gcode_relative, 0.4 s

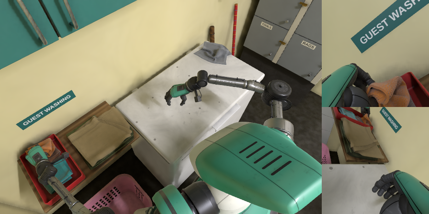R 518 -102 1001, 5 6 -100, 56 83 8, 49, tips 15 15 124, 21 79 125, 4 79 125, -13 80 121, -28 81 109. L 676 615 925, 59 12 -80, -77 -22 -60, 0, tips 9 -44 121, 17 -61 125, 6 -45 63, -10 -43 56, -22 -42 51. Base. Camera -12 256 1906, 50 -26 -83, -50 -86 -4

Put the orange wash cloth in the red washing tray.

T1 G91 G1 X0.0 Y0.0 Z0.0 A0.0 B0.0 C0.0 S49.5
T2 G91 G1 X-5.7 Y-0.9 Z-1.6 A0.0 B0.0 C-0.5 S0.0
